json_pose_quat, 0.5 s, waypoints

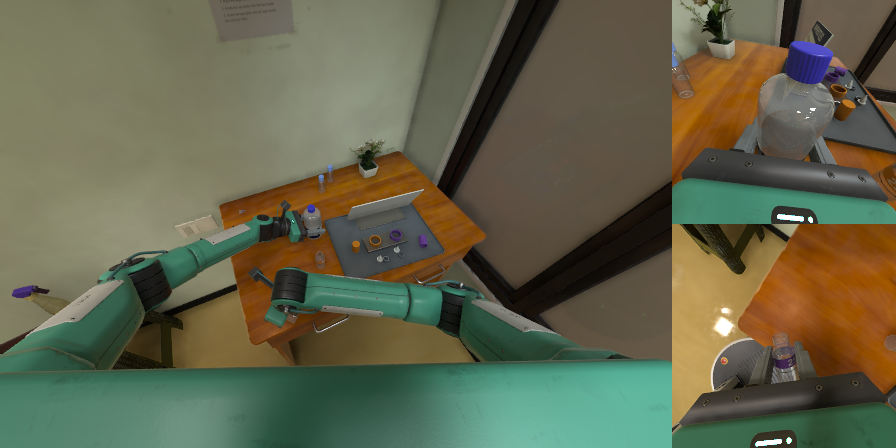R 371 151 82, 11 28 -95, 93 -37 0, 30. L 700 54 47, 35 -86 -36, -93 -37 -1, 60. Base. Head -1 52. Camera 131 0 776, 62 -1 -79, -2 -100 0
{"right": {"position": [0.371, 0.151, 0.082], "rotation": [0.086, -0.817, -0.555, -0.128], "gripper": 0.030}, "left": {"position": [0.700, 0.054, 0.047], "rotation": [0.312, 0.680, -0.467, 0.470], "gripper": 0.060}, "base": [0.000, 0.000, 0.000], "head": [-0.019, 0.903]}

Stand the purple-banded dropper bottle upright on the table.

{"right": {"position": [0.418, 0.113, 0.084], "rotation": [0.250, -0.741, -0.502, -0.370], "gripper": 0.025}, "left": {"position": [0.700, 0.054, 0.048], "gripper": 0.055}, "base": [0.000, 0.000, -0.001]}
